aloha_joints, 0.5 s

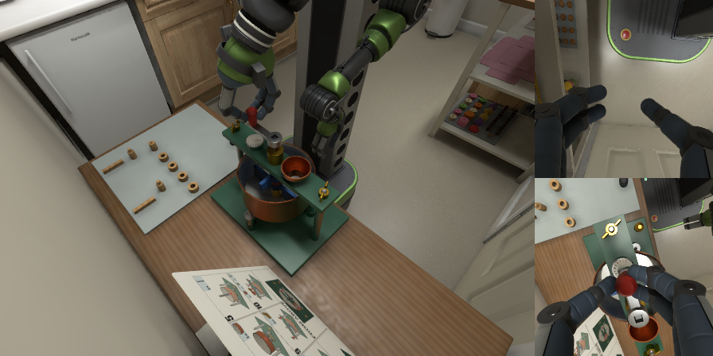R joints -57 43 73 -39 -104 -128, 460 246 1077, -8 -14 -99, -98 21 5, 10, tips 0 -14 144, 12 13 146, -12 14 145. L joints 0 -32 103 0 -110 0, 153 221 726, 0 0 -100, -100 1 0, 36, tips 0 27 146, 12 -26 147, -12 -26 147. Torso joints 695. Base. Camera 711 583 1429, -39 -46 -80, -73 68 -4
[-0.008, -0.561, 1.792, 0.002, -1.928, 0.002, 0.29, 0.000, 0.027, 0.146, 0.012, -0.026, 0.147, -0.012, -0.026, 0.147, -1.001, 0.746, 1.273, -0.676, -1.823, -2.235, 0.08, 0.000, -0.014, 0.144, 0.012, 0.013, 0.146, -0.012, 0.014, 0.145, 0.695, 0.000, 0.000, 0.000]

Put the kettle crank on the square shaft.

[-0.009, -0.561, 1.792, 0.003, -1.928, 0.003, 0.29, 0.000, 0.027, 0.145, 0.012, -0.026, 0.147, -0.012, -0.026, 0.147, -1.003, 0.736, 1.258, -0.685, -1.804, -2.223, 0.00, 0.000, 0.006, 0.135, 0.012, -0.008, 0.136, -0.012, -0.006, 0.136, 0.695, 0.000, 0.000, 0.000]
